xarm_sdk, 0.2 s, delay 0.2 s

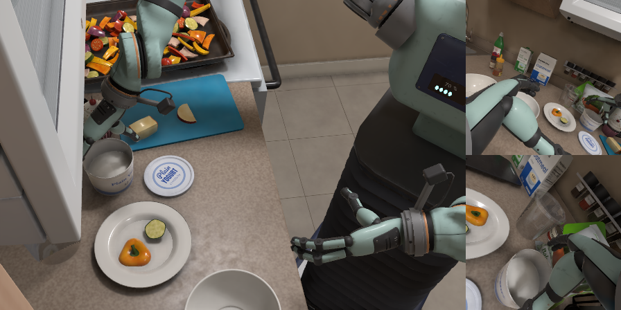R 479 -487 88, 0 1 -100, 96 -29 0, 81, tips 13 -22 97, 18 100 97, 3 101 99. L 419 -97 194, -11 -93 -36, -99 12 0, 81, tips 13 21 97, 18 -99 98, 3 -100 99. Camera 815 -10 822, -52 -32 -80, -59 81 5
right.set_servo_cartesian([479.4, -487.0, 88.0, 180.0, -0.4, 73.0])
right.set_gripper_position(850)
right.move_thumb(12.7, -21.9, 97.0)
right.move_index(18.0, 100.4, 97.4)
right.move_middle(3.1, 100.8, 98.8)
left.set_servo_cartesian([419.4, -97.5, 193.6, -179.8, -68.9, -97.0])
left.set_gripper_position(850)
left.move_thumb(12.9, 20.6, 97.5)
left.move_index(18.2, -98.9, 97.8)
left.move_middle(3.4, -99.7, 99.3)

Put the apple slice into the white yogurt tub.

right.set_servo_cartesian([479.6, -486.6, 100.2, 180.1, -0.3, 73.0])
right.move_thumb(12.3, -21.7, 96.6)
right.move_index(18.0, 101.0, 97.1)
right.move_middle(3.2, 100.8, 98.7)
left.set_servo_cartesian([419.5, -97.5, 193.5, -179.8, -68.9, -97.0])
left.move_thumb(12.8, 20.7, 97.4)
left.move_index(17.9, -99.5, 97.8)
left.move_middle(3.3, -99.9, 99.3)
